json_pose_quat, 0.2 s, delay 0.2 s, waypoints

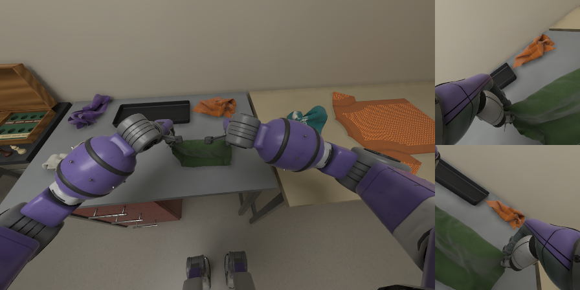R 473 -75 894, 6 0 -100, 100 -5 6, 0, tips 14 38 125, 22 49 125, 6 48 126, -10 43 56. L 487 139 894, 6 0 -100, -100 0 -6, 0, tips 15 -38 125, 21 -51 126, 3 -47 125, -10 -43 56. Base. Head -5 55. Camera 143 -6 1341, 57 -5 -82, -9 -100 0
{"right": {"position": [0.473, -0.075, 0.894], "rotation": [0.020, 0.724, 0.689, 0.019], "gripper": 0.000, "thumb": [0.014, 0.038, 0.125], "index": [0.022, 0.049, 0.125], "middle": [0.006, 0.048, 0.126], "ring": [-0.010, 0.043, 0.056]}, "left": {"position": [0.487, 0.139, 0.894], "rotation": [0.022, -0.705, 0.708, -0.020], "gripper": 0.000, "thumb": [0.015, -0.038, 0.125], "index": [0.021, -0.051, 0.126], "middle": [0.003, -0.047, 0.125], "ring": [-0.010, -0.043, 0.056]}, "base": [0.000, 0.000, 0.000], "head": [-0.086, 0.958]}

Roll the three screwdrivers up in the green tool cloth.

{"right": {"position": [0.494, -0.062, 0.919], "rotation": [0.041, 0.707, 0.704, 0.044], "thumb": [0.018, 0.065, 0.114], "index": [0.020, 0.036, 0.120], "middle": [0.005, 0.036, 0.119], "ring": [-0.010, 0.043, 0.055]}, "left": {"position": [0.498, 0.153, 0.919], "rotation": [0.023, -0.704, 0.709, -0.022], "thumb": [0.017, -0.063, 0.114], "index": [0.020, -0.037, 0.120], "middle": [0.005, -0.038, 0.119], "ring": [-0.010, -0.043, 0.055]}}
